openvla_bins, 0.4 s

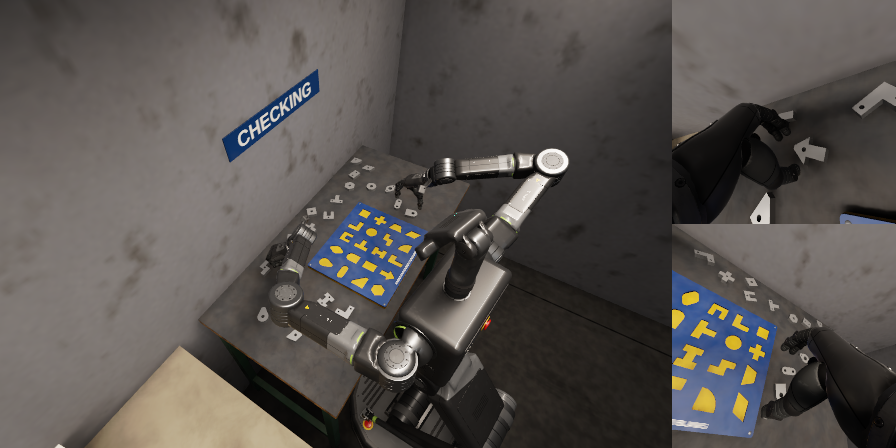R 278 -92 1365, 3 65 76, -72 -51 47, 86, tips 15 -5 124, 24 94 126, 6 99 125, -10 40 66, -22 39 60. L -207 149 1391, 3 66 75, 99 9 -11, 44, tips 15 -17 124, 24 -76 125, 7 -76 125, -10 -40 66, -21 -39 59. Base. Camera 2050, -3 -65 -76

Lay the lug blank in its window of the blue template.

142 133 186 131 181 190 181 128 134 128 128 126 128 128 123 128 128 128 128 128 128 128 126 167 67 129 148 150 115 128 128 128 128 128 128 128 128 128 128 128 128 128 128 128 128 128 128
